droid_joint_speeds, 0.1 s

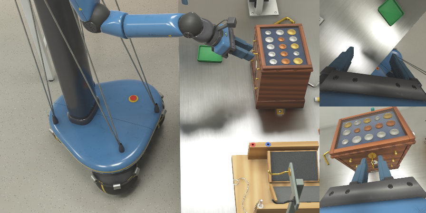R joints -3 11 92 18 -49 159, 677 -131 169, 78 28 -55, 33 -94 0, 28. L joints -1 -12 124 16 -94 147, 413 146 122, 29 -29 -91, -63 -78 5, 94. Torso joints 802. Camera 875 -1304 1330, -26 58 -77, 94 35 -6

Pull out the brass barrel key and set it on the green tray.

[0.00, 0.02, -0.03, 0.00, 0.01, 0.00, 1.00, 0.01, 0.02, -0.02, 0.00, 0.00, 0.00, 0.00, 0.000]
